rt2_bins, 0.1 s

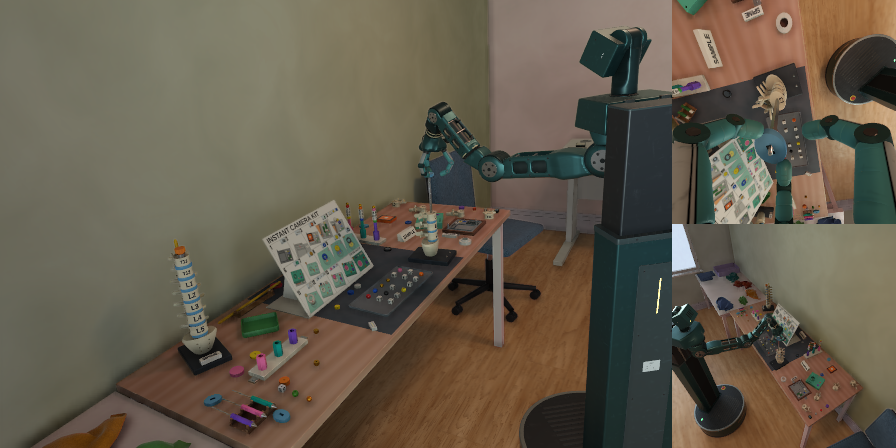R 532 393 338, -3 4 -100, -99 -15 3, 49, tips 0 -34 139, 27 16 140, -29 17 138. Base. Camera -1278 818 841, 94 -2 -33, -7 -99 -12

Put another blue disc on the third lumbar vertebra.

0 128 127 128 128 128 128 196 128 128 128 128 128 128 128 128 128 128 128 128
